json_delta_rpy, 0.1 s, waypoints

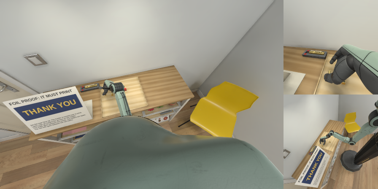R 657 125 78, 9 59 -80, 98 -18 -2, 27, tips 19 24 149, 20 88 150, 8 53 90, -13 48 79. Base. Camera 94 -24 791, 49 -18 -85, -35 -94 0

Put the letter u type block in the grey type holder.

{"arm": {"position": {"x": -1.8, "y": -0.2, "z": -6.7}, "rotation": {"roll": 0.0, "pitch": 0.0, "yaw": 12.0}, "thumb": {"thumb_x": -0.1, "thumb_y": 0.1, "thumb_z": 0.0}, "index": {"index_x": -0.9, "index_y": -0.7, "index_z": 0.4}, "middle": {"middle_x": -0.8, "middle_y": -0.2, "middle_z": -0.3}, "ring": {"ring_x": 0.0, "ring_y": 0.1, "ring_z": -0.3}}}
